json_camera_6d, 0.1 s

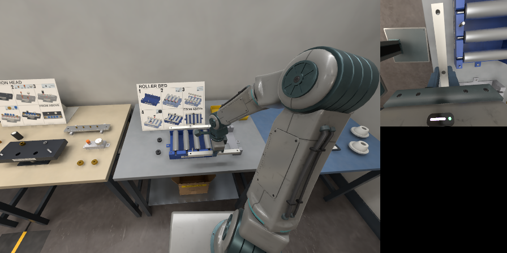R 119 128 738, 0 70 72, -8 -72 69, 19. Base. Camera 726, 0 -70 -71
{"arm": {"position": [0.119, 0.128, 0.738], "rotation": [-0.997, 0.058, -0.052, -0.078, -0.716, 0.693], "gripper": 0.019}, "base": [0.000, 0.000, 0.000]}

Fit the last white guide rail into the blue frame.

{"arm": {"position": [0.069, 0.125, 0.739], "rotation": [-0.997, 0.057, -0.054, -0.078, -0.715, 0.695], "gripper": 0.000}, "base": [0.000, 0.000, 0.000]}
